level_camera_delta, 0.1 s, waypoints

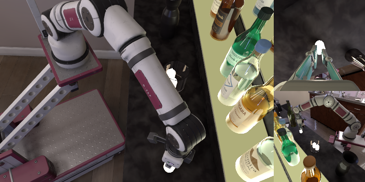R 118 710 198, 0 100 1, -45 1 -89, 13. Camera 777, 1 83 55, 100 -1 0

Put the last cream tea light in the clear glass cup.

R500500501499500501497
